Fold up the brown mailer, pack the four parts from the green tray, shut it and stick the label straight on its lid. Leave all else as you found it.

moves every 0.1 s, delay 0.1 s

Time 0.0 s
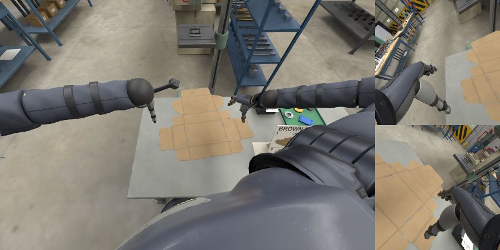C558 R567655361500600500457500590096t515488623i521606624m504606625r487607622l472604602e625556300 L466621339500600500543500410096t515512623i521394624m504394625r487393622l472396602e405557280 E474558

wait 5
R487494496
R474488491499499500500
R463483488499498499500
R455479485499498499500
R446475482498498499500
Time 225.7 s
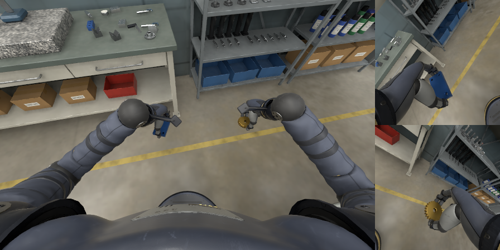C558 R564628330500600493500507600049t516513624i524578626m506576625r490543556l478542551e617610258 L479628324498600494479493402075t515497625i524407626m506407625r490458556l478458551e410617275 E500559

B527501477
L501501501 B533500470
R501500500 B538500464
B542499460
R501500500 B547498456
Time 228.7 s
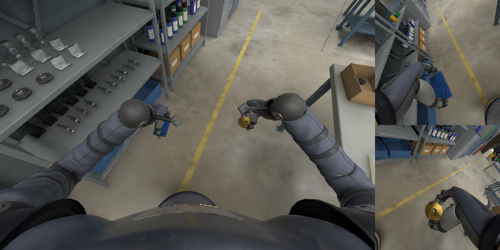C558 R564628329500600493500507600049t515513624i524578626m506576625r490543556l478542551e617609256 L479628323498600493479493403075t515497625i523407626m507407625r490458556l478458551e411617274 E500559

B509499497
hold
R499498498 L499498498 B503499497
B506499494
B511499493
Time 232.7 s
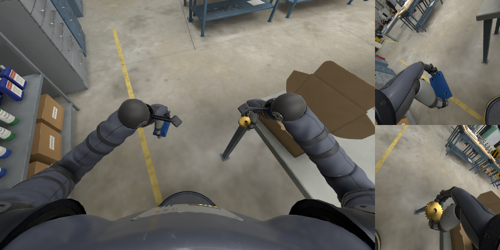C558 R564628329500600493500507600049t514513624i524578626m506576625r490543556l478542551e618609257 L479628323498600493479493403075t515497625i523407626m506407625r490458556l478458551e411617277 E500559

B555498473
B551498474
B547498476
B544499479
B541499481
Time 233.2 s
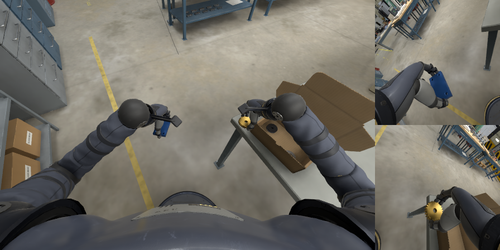C558 R564628329500600493500507600049t514513624i524578626m506576625r490543556l478542551e618609257 L479628323498600493479493403075t515497625i523407626m506407625r490458556l478458551e411617275 E500559

Rt503518497 B537499481
R499499500 B532499483
L500499499 B528499487
B524499489
B520499492
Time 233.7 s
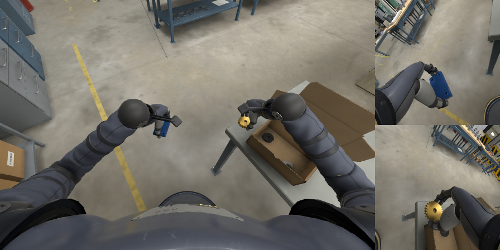C558 R564628329500600493500507600049t516513624i524578626m506576625r490543556l478542551e617609256 L479628323498600493479493403075t515497625i523407626m506407625r490458556l478458551e411617274 E500559

Rt500518498 B516500494
B511500496
B506500496
B502500496
B500500491
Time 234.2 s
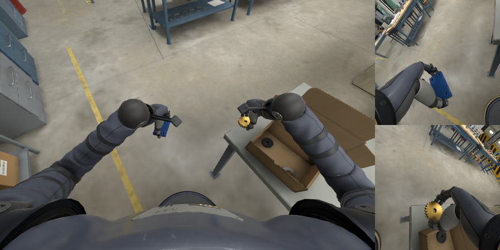C558 R564628329500600493500507600049t516513624i524578626m506576625r490543556l478542551e617609255 L479628323498600493479493403075t515497625i523407626m506407625r490458556l478458551e411617272 E500559

B500500482
B500500471
R501500500 B500500462
B500500454
R501499498 L501499499 B501500446
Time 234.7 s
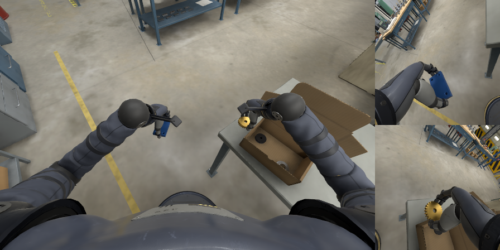C558 R564628329500600493500507600049t516513624i524578626m506576625r490543556l478542551e618609253 L479628323498600493479493402075t515497625i523407626m506407625r490458556l478458551e412617274 E500559

R501499499 B501500439
B500500433
B500500428
R501499499 L501499499 B500500424
B500499422
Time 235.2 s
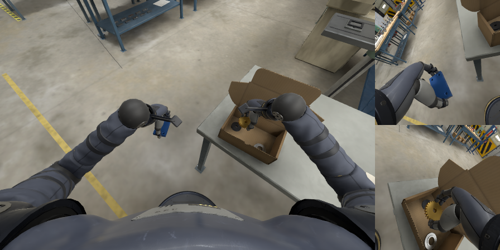C558 R564628329500600493500507600049t516513624i524578626m506576625r490543556l478542551e619609252 L479628323498600493479493402075t515497625i523407626m506407625r490458556l478458551e413617275 E500559

R500499499 B500499421
B501499421
Lt500483499 B500499423
B500499427
B500499432
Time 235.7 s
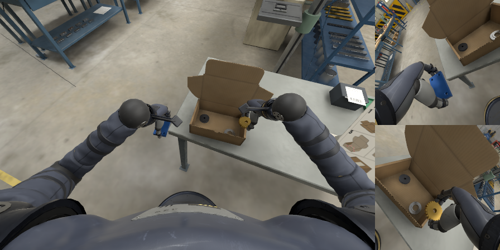C558 R564628329500600493500507600049t516513624i524578626m506576625r490543556l478542551e618609252 L479628323498600493479493403075t515497624i523407626m506407625r490458556l478458551e412617275 E500559

B500499438
B500499446
B500499454
R499499500 L499500500 B500499462
B500499472
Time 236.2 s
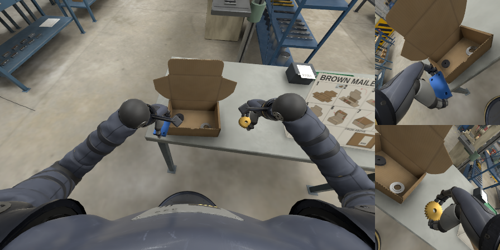C558 R564628329500600493500507600049t516513624i524578626m506576625r490543556l478542551e618609254 L479628323498600493479493402075t515497624i523407626m506407625r490458556l478458551e411617274 E500559

R499499500 B499499482
R498500501 L498499500
hold
hold
hold
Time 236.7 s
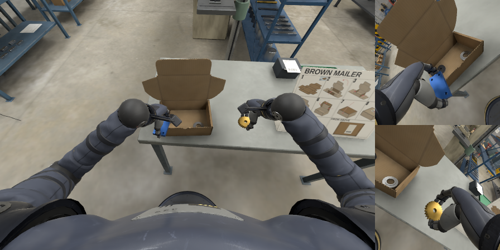C558 R564628329500600493500507600049t516513624i524578626m506576625r490543556l478542551e617609256 L479628323498600493479493402075t515497624i523407626m506407625r490458556l478458551e411617273 E500559

Rt500519497
R500499499
hold
hold
hold
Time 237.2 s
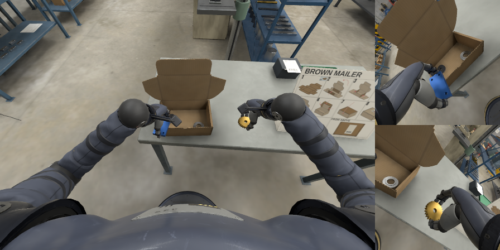C558 R564628329500600493500507600049t515513624i524578626m506576625r490543556l478542551e617609256 L479628323498600493479493402075t515497624i523407626m506407625r490458556l478458551e411617273 E500559

L509502510501505500500 B500500500
L519505520501510499500
L528508528501515499500
L533510534502518499500
L536510537503519498500
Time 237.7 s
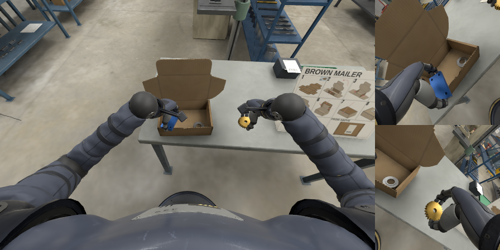C558 R564628329500600493500507600049t515513624i524578626m506576625r490543556l478542551e617609256 L488631333498600495462494408075t515497624i523407626m506407625r490458556l478458551e415616278 E500559

L536510538503519498500
L533510535503518498500
L529509531502516498500
L521513522502512498500
L514519514502508499500
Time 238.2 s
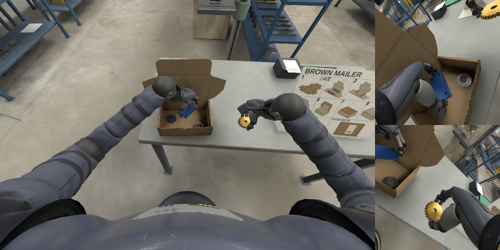C558 R564628329500600493500507600049t515513624i524578626m506576625r490543556l478542551e617609256 L506638352499600499433499425075t515497624i523407626m506407625r490458556l478458551e428612291 E500559

L507527506
L502531502
L499534500
L499532499
L500525499
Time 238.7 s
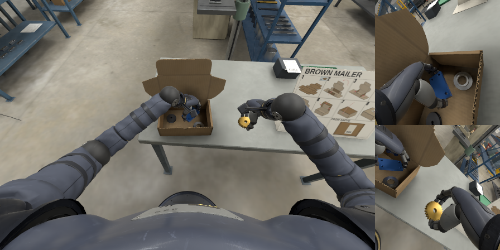C558 R564628329500600493500507600049t515513624i524578626m506576625r490543556l478542551e617609256 L508655354500600500431499427075t515497624i523407626m506407625r490458556l478458551e430616287 E500559

L500517500
L500509500
hold
L500500499
hold
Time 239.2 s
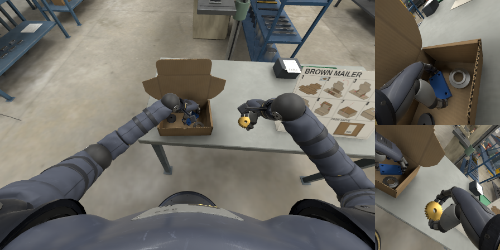C558 R564628329500600493500507600049t515513624i524578626m506576625r490543556l478542551e617609256 L508659354500600500431500427075t515497624i523407626m506407625r490458556l478458551e431617286 E500559

Lt500487501i500506501m501507500
Lt500496500i500502500m500502500
Lt500501500i500499500m500499500
Lt500502500i500498500m500498500
Lt500503500i500496500m500496500
Lt500503500i500496500m500495500
Lt500505500m500494500r500500503l500501501
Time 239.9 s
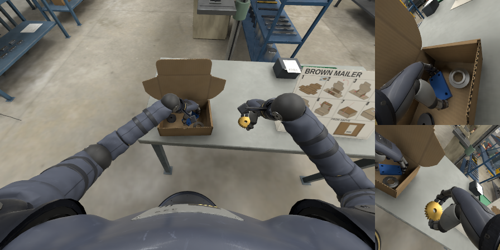C558 R564628329500600493500507600049t515513624i524578626m506576625r490543556l478542551e617609256 L508659354500600500431500427082t514501624i523404626m506405625r490458556l478458551e431617286 E500559

Lm500495500r500501504l501502505
Lt501502500r500502507l500501504
Rt502519497i499490498 Lr500501504l500501503
L500499500m501499500r500499503l500500502
L500492500r500500502
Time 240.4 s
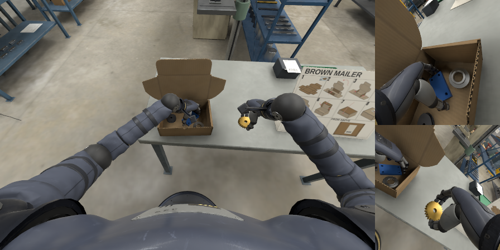C558 R564628329500600493500507600049t515513624i524577625m506576625r490543556l478542551e617609256 L508659354500600500431500427090t515505624i523402626m506399625r490459563l478460556e431617286 E500559

L500482500m500502500r500500502l500500502
L500472500
L499467500m500503500r500500502l500500502
L498467499r500501501
L495470498500499500500r500501501l501500501
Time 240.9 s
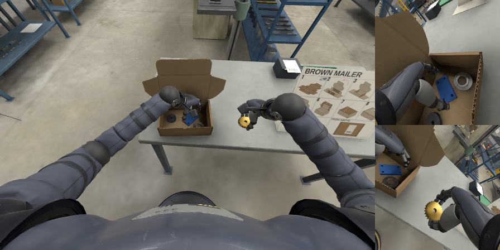C558 R564628329500600493500507600049t516513624i524578625m506576625r490543556l478542551e617609256 L508646354500600500431500427088t515505624i523402626m506401625r490459565l478460559e429614289 E500559

L486479493500496500500l501501501
L476487489500492500500
L464491486499488500500
L455492486499485500500
L446491487499482501500e464498479
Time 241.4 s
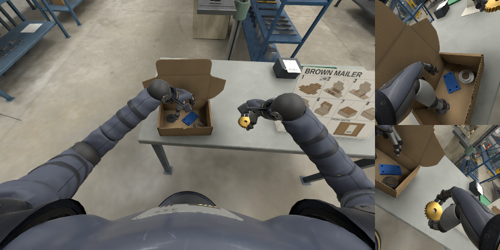C558 R564628329500600493500507600049t516513624i524578625m506576625r490543556l478542551e617609256 L495637349500600500443500418088t515505624i523402626m507402625r490460566l479461560e418614283 E500559

L440490488498479501500e462495478
L438490489497478501500
L438491490497478501500
L440491491497479501500
L443491491497480501500
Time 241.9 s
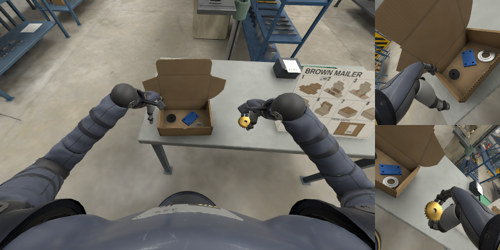C558 R564628329500600493500507600049t516513624i524578625m506576625r490543556l478542551e617609256 L463632343500600496479497402088t515505624i523402626m507402625r490460566l479461560e399610270 E500559

L450492492498482501500
L459494493498485501500
L469495495498489500500
L478496497499492500500
L488499498
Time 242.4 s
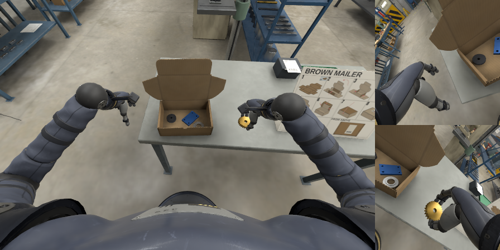C558 R564628329500600493500507600049t516513624i524578625m506576625r490543556l478542551e617609256 L440628339501600493507493400088t515505624i523402626m507402625r490460566l479461560e389605262 E500559

hold
hold
hold
R488501502500492500500
R474502504501484501500
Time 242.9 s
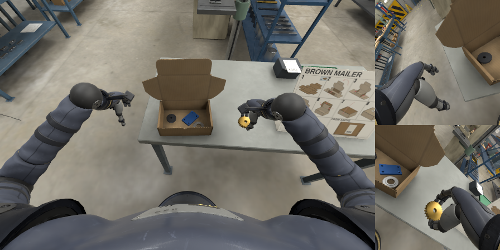C558 R563628329500600493499507600049t516513624i524578625m506576625r490543556l478542551e617609256 L438628339501600493508493401088t515505624i523402626m507402625r490460566l479461560e388605261 E500559

R464504506501478501500
R458505507501473501500t500519497
R454505508501470501500
R452505508501469501500 L500499500
R451505508501469502500
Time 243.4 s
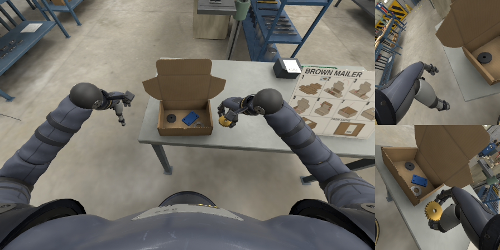C558 R539631334502600495447506585049t515513624i524578625m506576625r490543556l478542551e608612268 L438628339501600493508493401088t515505624i523402626m507402625r490460566l479461560e389605261 E500559

R451505508501469502500
R452505509502469502500 L500500500
R452505508502469502500
R452505508501469502500
R452505508501470502500
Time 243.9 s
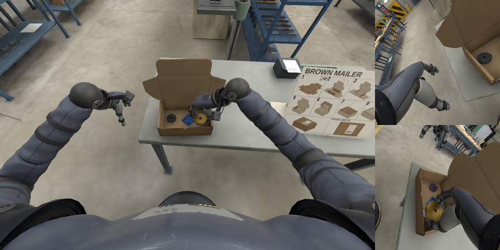C558 R513634338502600498409503541049t515513624i524577625m506576625r490543556l478542551e593611285 L438628339501600493508493401088t515505624i523402626m507402625r490460566l479461560e389605261 E500559

R455505508501471502500
R460505507501474502500
R469509505501481501500
R479516503501487501500
R490525501501493501500
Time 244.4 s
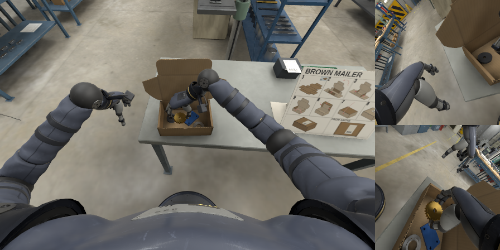C558 R493640342500600500400500500049t515513624i524577625m506576625r490543556l478542551e576608295 L438628339501600493508493401088t515505624i523402626m507402625r490460566l479461560e389605261 E500559

R498531500t502518498
R501534500500500500500
R500533500
R499526500
R500518499
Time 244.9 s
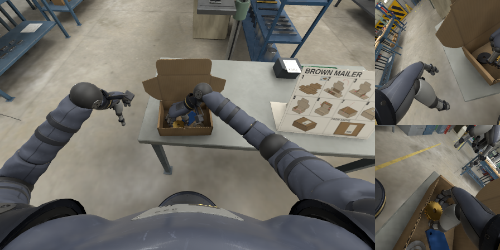C558 R492657342500600500400500498049t516513625i524577625m506576625r490543556l478542551e573613292 L438628339501600493508493401088t515505624i523402626m507402625r490460566l479461560e389605261 E500559

R501508499
hold
R500499500
hold
Rt501514498i499493499m500494498
R500500500t500505500i500498500m500498500
Rt500499500i500501500m500501500
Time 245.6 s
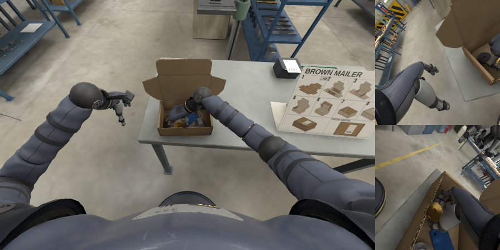C558 R492659342500600500400500498051t516511625i524578625m506577625r490543556l478542551e573613291 L438628339501600493508493401088t515505624i523402626m507402625r490460566l479461560e389605261 E500559

Rt500498500i500502500m500502500
Rt500497500i500503500m500503500
Rt500496500i500504500m500504500
Rt500496500i500505500m500507500r500498503l501498502
Rt500499500i500504500m500507500r500497504l500499503
Rm500504500r500498506l500499504
Rl500499503
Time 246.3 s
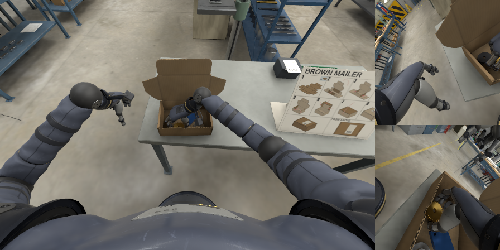C558 R492659342500600500400500498063t516507625i524585625m506585625r490540559l478541553e573613291 L438628339501600493508493401088t515505624i523402626m507402625r490460566l479461560e389605261 E500559

Rl501497504
Rr500500502l501498503
R500498500r500500502l501499503
R500491500r500500502
R500481500r500500502
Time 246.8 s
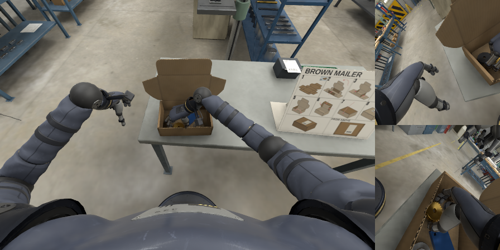C558 R492659342500600500400500498063t516508625i524585625m506585625r490540564l479538558e573613291 L438628339501600493508493401088t515505624i523402626m507402625r490460566l479461560e389605261 E500559

R501472500l500501501
R501466500
R502465500500501500500
R506469500500503500500
R517477502500508500500
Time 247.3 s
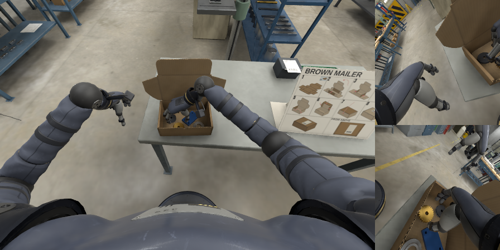C558 R493642342500600501400500499063t516508625i524585625m506585625r490540566l479539560e577609295 L438628339501600493508493401088t515505624i523402626m507402625r490460566l479461560e389605261 E500559

R530483503500514500500
R542485504499520500500
R551485505499525500500
R555484505500527500500
R555483505500527500500
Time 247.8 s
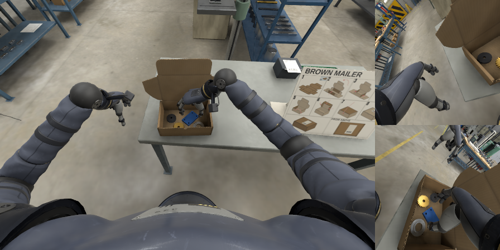C558 R514633344500600500406500534063t516508625i524585625m506585625r490540566l479539560e595609286 L438628339501600493508493401088t515505624i523402626m507402625r490460566l479461560e389605261 E500559

R549485505500524500500
R541488505500520500500
R531491504499515499500
R522493502499511499500
R512496501500506500500
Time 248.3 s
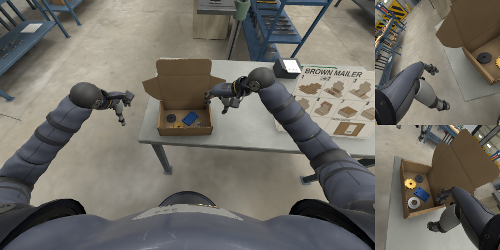C558 R537626346500600500426500567063t516508625i524585625m506585625r490540566l479539560e608606278 L438628339501600493508493401088t515505624i523402626m507402625r490460566l479461560e389605261 E500559

hold
hold
hold
R499498500 L500498500
R500492500e497494500 L500491500e499490501
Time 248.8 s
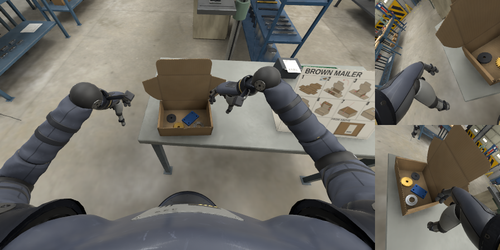C558 R539625346500600500428500569063t516508625i524585625m506585625r490540566l479539560e609606278 L438627339501600493508493401088t515505624i523402626m507402625r490460566l479461560e389605261 E500559

R500483500e497485500 L500482500e499481501
R500477499e499479501 L500476500e500478501
R500476499e500478502 L500476499e500479502
R500478500e500479501 L500479499e500480501
R500481500e500480500 L500481500e500481500
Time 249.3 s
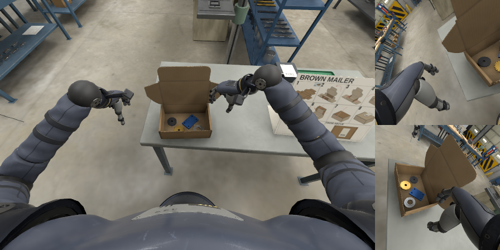C558 R539624346500600500428500569063t516508625i524585625m506585625r490540566l479539560e608606278 L438626339501600493508493401088t515505624i523402626m507402625r490460566l479461560e388604262 E500559

R500485500e499482498 L500486500e501482498
Re499489498 L500493500e501488498
hold
hold
hold
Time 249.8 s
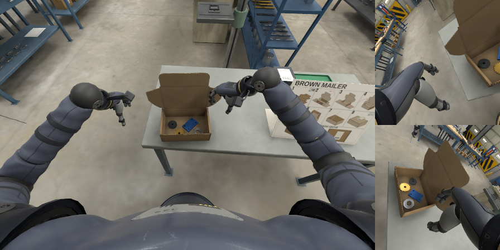C558 R538626346500600500428500569063t516508625i524585625m506585625r490540566l479539560e608606277 L438628339501600493508493401088t515505624i523402626m507402625r490460566l479461560e388605261 E500559

hold
Lt500499500
Lt516491502i501493498m500496500r500500501
Lt546464495i502476490m499486499r499500517l500500504
Lt557436478i502466481m499464492r496473548l496492529
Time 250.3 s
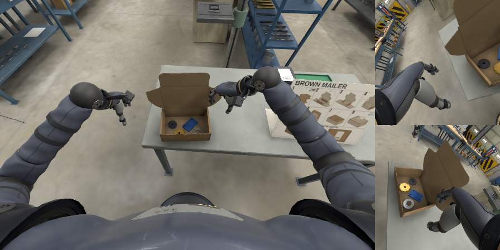C558 R539625346500600500428500569063t516508625i524585625m506585625r490540566l479539560e608606278 L438628339501600493508493401085t535494626i524392623m506397625r490461571l479461561e388605261 E500559

Lt537419459i502467478m498455482r492421546l488459544
Lt497425455m498463479r493402515l477425524
Lt482452469m499485489r496424483l484429498
Lt487480486i500497496m500493493r500468480l494459484
Lt492493496i500497496r500489490l501489492
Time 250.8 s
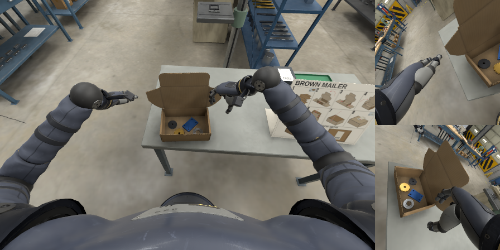C558 R539625346500600500428500569063t516508625i524585625m506585625r490540566l479539560e608606277 L438628339501600493508493401029t561399575i526360601m504350605r482359602l459384592e388605261 E500559

R499499500500501500500 L501500501500500499500t494498500l501493494
R492496498502506501500 L504501504499498493500t495498500
R482491496505512502500 L507502509499496486500t499500500r500500499
R474487495508517503500 L511502513499495479500t499499500r500499498
R468485494509521503500 L513503516499495474500r500500499
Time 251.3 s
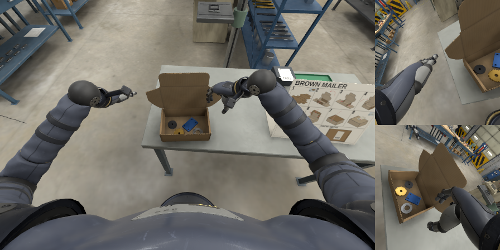C558 R531622345497600507440493580063t516508625i524585625m506585625r490540566l479539560e604610278 L442628343521598492511490401028t556396574i526360601m505347603r482355597l460378586e390607261 E500559

R464483492510525504500 L516505520498493469500
R461481492512527505500 L518506521498492466500
R462481493512526504500 L519506522498492465500
R465483493510523504500 L519507521498492466500l500500499
R471486494508519503500 L520507521499492467500
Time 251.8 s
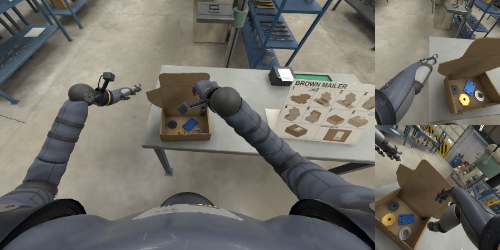C558 R512612342497596528484472594063t516508625i524585625m506585625r490540566l479539560e579619282 L454630354575566495514477404028t556396574i526360601m505347603r482355597l460378586e402618259 E500559

R479489496506515502500 L520507519499492468500l500501500
R489494498504508501500 L519506516498493472500l500501501
R497498499 L516505513498495477500l500497496
L513504509499496483500
R500500500500500500500 L510502506500497488500
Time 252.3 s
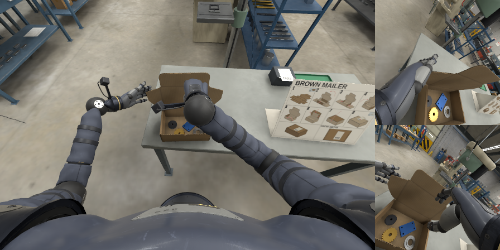C558 R506609341499594535498465594063t516508625i524585625m506585625r490540566l479539560e569620283 L464632363597523503511468406028t556396574i526360601m505347603r482355597l461380589e416626258 E500559

L505501503500498494500
Ll499498497
hold
hold
R501500500
hold
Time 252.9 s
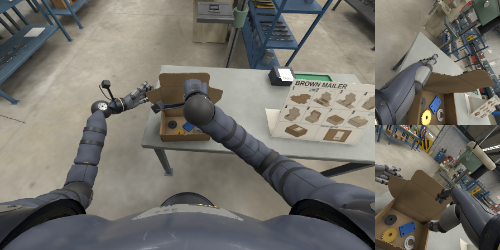C558 R506609341500594535498465594063t516508625i524585625m506585625r490540566l479539560e569620283 L466632364598518505511467406028t556396574i526360601m505347603r482355597l461379588e419627258 E500559

R501500500
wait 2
Rt500501500i500501500
Rt516507501i500510499m500504501r500500501
Rt543531494i501528494m500519501r499500517l500499506
Rt553555477i502544482m499543495r496527548l497507529
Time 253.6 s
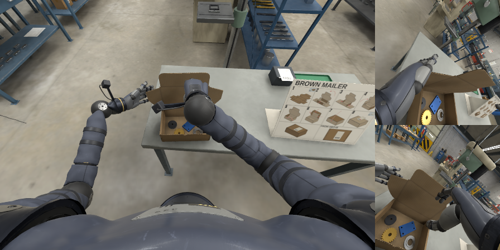C558 R506609341500594535498465594063t525512626i524591625m506588626r490540567l479539560e569620283 L465632364598518505511467406028t556396574i526360601m505347603r482355597l461379588e419627258 E500559

Rt536571460i502541478m498552485r491578546l488541543
Rt501567455i501526483m498540482r493598515l479577522
Rt484545469i500510492r496576484l482570499
Ri501507493m500510491l494540485
Rt492506497m500508492r500510490l500514489
